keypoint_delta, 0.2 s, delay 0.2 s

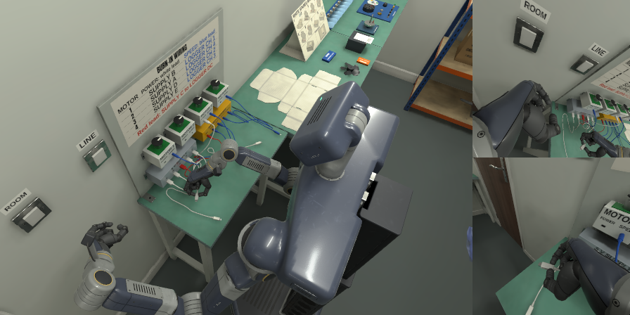R -129 1068 582, -5 88 -46, -99 -1 10, 2, tips 18 34 106, 18 57 108, 7 45 63, -10 43 56, -22 42 51. L -325 845 366, 37 48 79, 93 -26 -28, 11, tips 17 -28 106, 17 -66 108, 7 -43 74, -10 -40 66, -21 -39 60. Base. Camera 1216, 2 81 59, 100 -2 0

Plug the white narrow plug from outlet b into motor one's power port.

R499469489442501512457501528t501513493i502488492m500500500r500500500l500500500 L500500500504499499496501501t500500500i500500500m500500500r500500500l500500500
